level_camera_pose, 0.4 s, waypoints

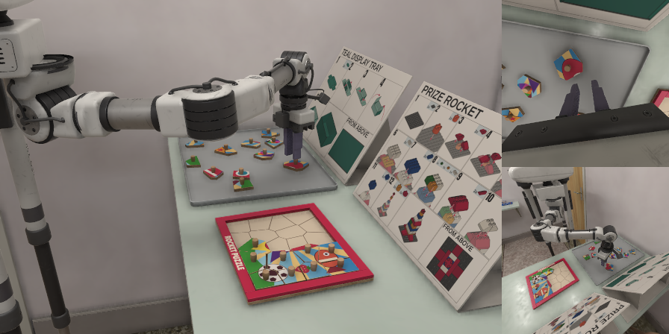R 97 462 1130, 0 100 -1, 55 0 -83, 24. Base. Camera 526, -1 41 91, 100 2 0
R524616532500600499555500417024 B500500500

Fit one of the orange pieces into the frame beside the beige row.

R527618543501600500561500421024
